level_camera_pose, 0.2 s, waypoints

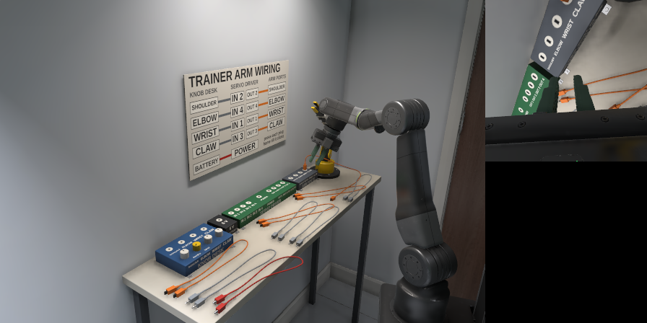R 290 524 1461, -41 91 3, 91 41 -5, 21. Base. Camera 1463, 0 34 94, 100 1 0
R572631615459591503591541495021 B500500500

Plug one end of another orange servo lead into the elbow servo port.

R570632611458591495589540481021
